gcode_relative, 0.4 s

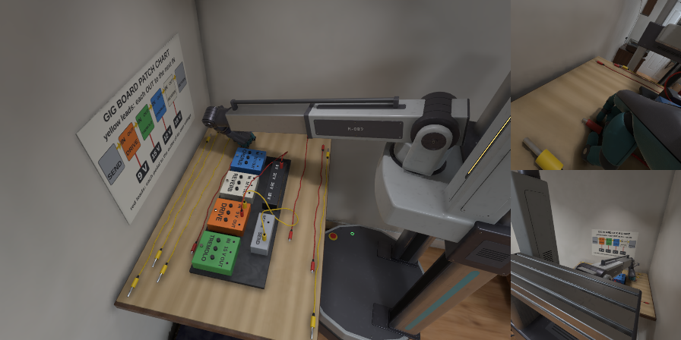R 697 -177 5, 5 -30 -95, -98 -18 0, 8, tips 18 28 104, 18 66 105, 6 36 87, -9 32 78, -18 33 70. Base. Camera 290 777 902, 24 -65 -72, -94 -33 -1

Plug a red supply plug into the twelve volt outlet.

G91 G1 X-0.3 Y-0.1 Z-3.4 A0.0 B0.0 C0.0 S8.1
